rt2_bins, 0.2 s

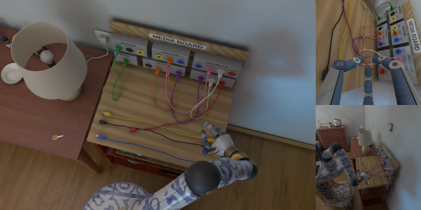R 483 -258 909, 68 56 -47, 73 -46 50, 24, tips 0 -20 147, 17 10 147, -17 10 147. Base. Camera 92 -105 2248, 33 4 -94, 12 -99 0

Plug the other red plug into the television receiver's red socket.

0 122 168 131 124 134 167 212 128 128 128 128 128 128 128 128 128 128 128 128
